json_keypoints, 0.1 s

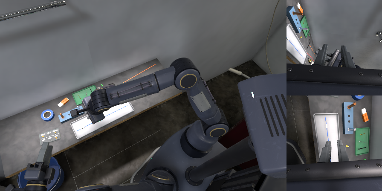R 505 175 154, 39 16 -91, 90 -26 34, 14. L 470 379 229, 68 -73 -5, 5 -1 100, 30. Base. Camera 106 310 966, 31 -41 -86, -73 -68 7
{"right": {"points": [458.3, 156.3, 262.5, 489.5, 179.6, 147.8, 520.2, 170.8, 159.4]}, "left": {"points": [388.5, 466.7, 234.7, 471.5, 378.7, 254.0, 468.8, 379.4, 203.9]}, "base": [0.0, 0.0, 0.000]}

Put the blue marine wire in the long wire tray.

{"done": true}
